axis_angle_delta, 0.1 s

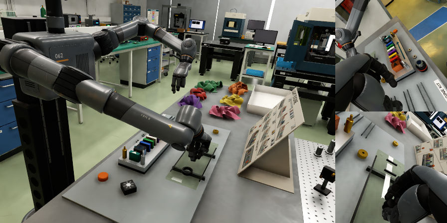R 688 21 54, 0 0 -100, 21 98 0, 11, tips 17 34 123, 25 63 124, 6 60 124, -13 41 59. L 467 319 188, 0 0 -100, -18 98 0, 14, tips 17 -25 124, 25 -67 124, 6 -44 75, -13 -40 66. Base. Camera 888 -691 545, -38 83 -40, 89 44 7

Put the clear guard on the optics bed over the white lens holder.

right position: 0.0 0.0 0.0; gripper: 0.0; thumb: 0.2 1.6 -0.6; index: -0.1 -1.0 -0.3; middle: 0.0 -0.9 -0.4; ring: 0.0 0.1 -0.2
left position: 0.0 0.0 0.0; thumb: 0.0 0.0 0.0; index: 0.0 0.0 0.0; middle: 0.0 0.0 0.0; ring: 0.0 0.0 0.0
base: 0.0 0.0 0.0
